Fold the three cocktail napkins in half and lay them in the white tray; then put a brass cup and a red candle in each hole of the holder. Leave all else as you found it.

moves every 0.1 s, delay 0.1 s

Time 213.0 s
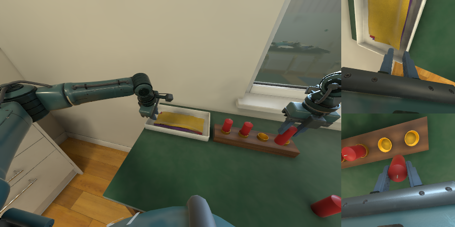C538 R610587334503599513596500473034e627525256 L483596365510593536475538411021e409542314

R492510524
R495512515
R497510509
R499505504
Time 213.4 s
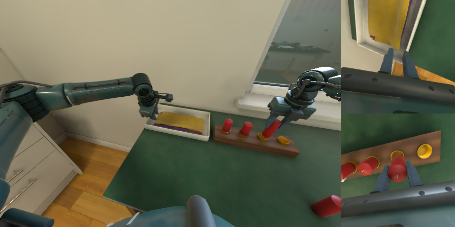C538 R607591343503599513596500473034e623526264 L483596365510593536475538411021e409542314

hold
hold
hold
R500501500
R501503500
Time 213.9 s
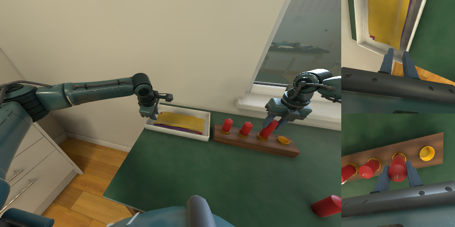C538 R607592344503599514596500473034e623526264 L483596365510593536475538411021e409542314

R501504500
R501504499
R500504499
R500504500
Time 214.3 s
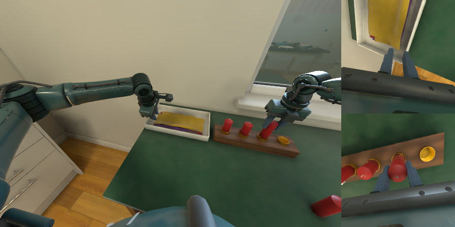C538 R607594344503599514596500473034e623527264 L483596365510593536475538411021e409542314

R500504500
R500504500
R500504500
R500504500
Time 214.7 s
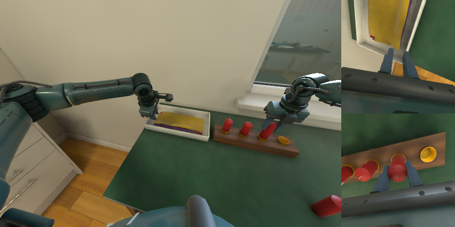C538 R607595344503599513596500473034e623528264 L483596365510593536475538411021e409542314

R500504500
R500503500
R500503500
R500504500
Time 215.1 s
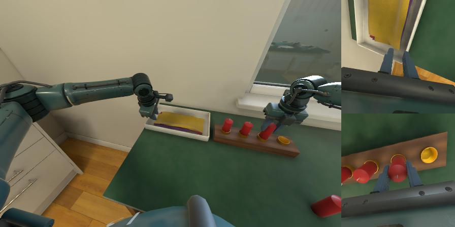C538 R607597344503599514596500473034e623529264 L483596365510593536475538411021e409542314

R500504500
R500504500
R500504500
R500504500
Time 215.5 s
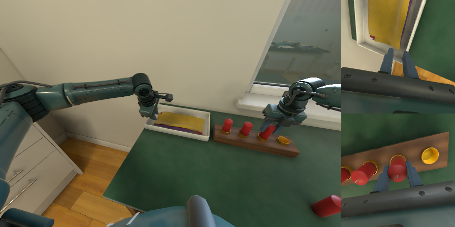C538 R607599344503599513596500473034e623529265 L483596365510593536475538411021e409542314

R500503500
R500503500
R499504500
R500504500
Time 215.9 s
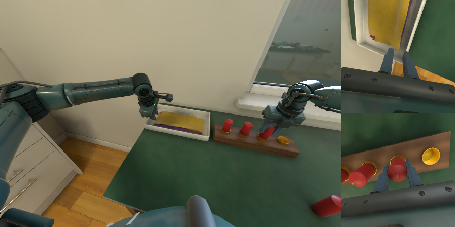C538 R607601344503599513596500473034e623530265 L483596365510593536475538411021e409542314

R500503500
hold
hold
R500501500499500500515
hold
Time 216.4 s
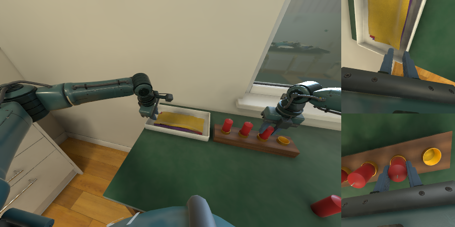C538 R607601344503599513596500473034e623530265 L483596365510593536475538411021e409542314

R500501500500500500500
R500500500
hold
hold
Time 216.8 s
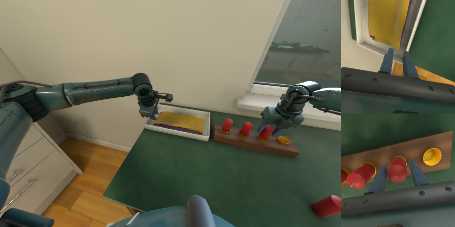C538 R607602344503599513596500473049e623530265 L483596365510593536475538411021e409542314

R500494500
R500488499
R500480499e500489497
R500473499
R500468496
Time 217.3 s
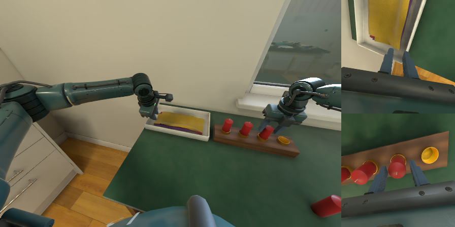C538 R607597343503599513596500473049e623528264 L483596365510593536475538411021e409542314

R501467491500500500503
R502475482
R504485472500500500503
R506494464
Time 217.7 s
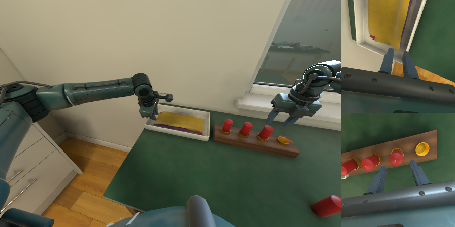C538 R608584338503599513596500473055e627524257 L483596365510593536475538411021e409542314

R507499459
R508501458
R508502457499500500505
R507502457
